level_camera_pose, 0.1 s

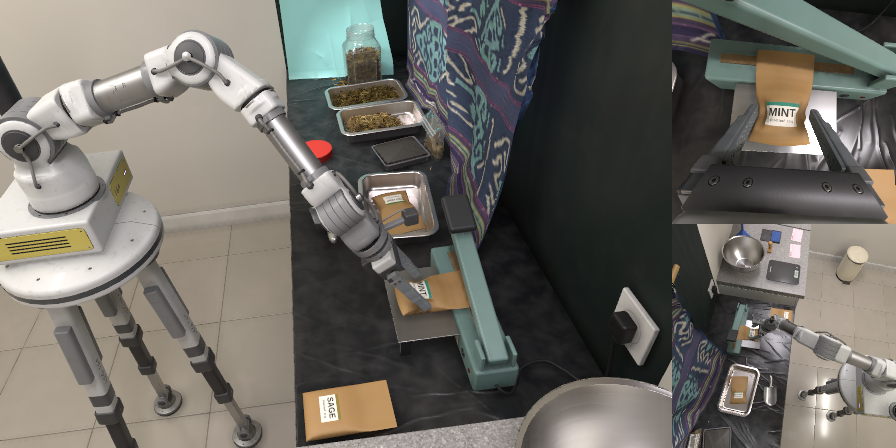R 90 715 669, 54 84 4, 8 0 -100, 76. Camera 798, -6 63 78, 100 10 0
R522679417554584504508500400076

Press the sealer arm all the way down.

R522669418553584504508500400051
